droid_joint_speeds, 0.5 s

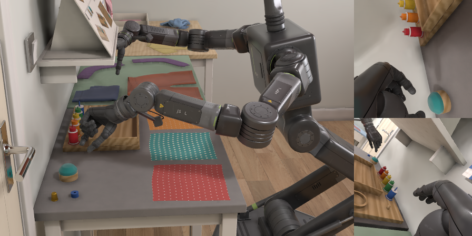R joints 80 54 -55 72 132 -57 -63, 641 -258 910, 27 50 -82, 39 72 57, 96, tips 15 -12 123, 21 106 124, 4 106 125, -13 107 122, -28 104 102. L joints 81 58 -59 83 75 -46 -56, 697 377 874, 62 34 -71, -48 88 -1, 19, tips 15 -23 124, 15 -71 125, 7 -43 74, -10 -41 66, -22 -39 60. Torso joints 155. Base. Camera 580 1683 1478, -9 -92 -38, -99 10 0

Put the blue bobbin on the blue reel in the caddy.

[0.00, 0.00, 0.00, 0.00, 0.00, 0.00, 0.00, 0.00, 0.000, 0.000, 0.000, 0.000, 0.000, 0.000, 0.000, 0.000, 0.000, 0.000, 0.000, 0.000, 0.000, 0.000, 0.000, -0.10, -0.01, 0.11, -0.46, 0.30, 0.08, -0.51, 0.80, 0.000, 0.000, 0.000, 0.000, 0.000, 0.000, 0.000, 0.000, 0.000, 0.000, 0.000, 0.000, 0.000, 0.000, 0.000, 0.000, 0.000, 0.000, 0.000]
